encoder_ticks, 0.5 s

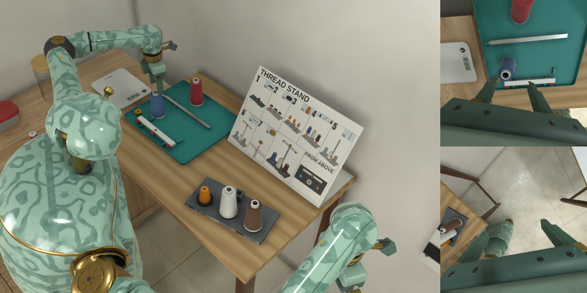R joints 119 50 -88 77 -136 142 153, 530 -355 326, 0 0 -100, 0 -100 0, 110. L joints 56 103 -54 98 129 -101 -141, 335 590 158, 0 -1 -100, 17 -98 1, 62. Torso joints 310. Base. Camera 168 -726 1236, 20 65 -73, 96 -29 0
3404,2612,1042,2920,499,3669,3791,110,2687,3219,1436,3166,3520,903,441,62,310,0,0,2048

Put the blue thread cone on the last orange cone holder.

3405,2612,1042,2920,499,3669,3791,110,2682,3215,1411,3132,3500,934,406,62,310,0,0,2048
